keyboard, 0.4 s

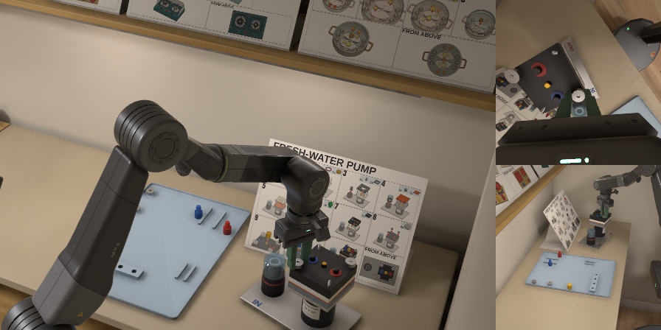R 149 1030 1153, 0 100 0, -88 0 -48, 24. Base. Camera 1219, 2 56 83, 100 -4 0

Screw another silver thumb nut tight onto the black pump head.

> e46 x23
